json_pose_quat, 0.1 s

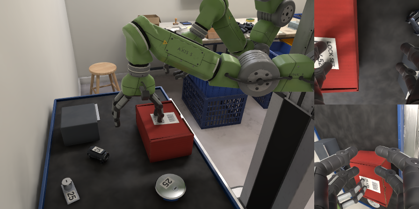R 393 -160 163, 53 0 -85, -83 17 -52, 26, tips 19 -21 147, 18 21 147, -18 21 147, -18 -21 146. L 559 -2 96, 7 -1 -100, 100 -1 7, 112, tips 18 60 147, 18 -68 145, -18 -66 145, -18 60 147. Base. Camera 671 582 518, -24 -81 -53, -96 28 2
{"right": {"position": [0.393, -0.160, 0.163], "rotation": [0.211, -0.619, 0.735, -0.179], "gripper": 0.026, "thumb": [0.019, -0.021, 0.147], "index": [0.018, 0.021, 0.147], "middle": [-0.018, 0.021, 0.147], "ring": [-0.018, -0.021, 0.146]}, "left": {"position": [0.559, -0.002, 0.096], "rotation": [0.025, 0.711, 0.703, 0.022], "gripper": 0.112, "thumb": [0.018, 0.060, 0.147], "index": [0.018, -0.068, 0.145], "middle": [-0.018, -0.066, 0.145], "ring": [-0.018, 0.060, 0.147]}, "base": [0.000, 0.000, 0.000]}

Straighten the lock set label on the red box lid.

{"right": {"position": [0.394, -0.160, 0.162], "ring": [-0.018, -0.020, 0.147]}, "left": {"position": [0.566, -0.001, 0.093], "rotation": [0.031, 0.710, 0.703, 0.029], "gripper": 0.095, "index": [0.018, -0.059, 0.147], "middle": [-0.018, -0.054, 0.148]}}
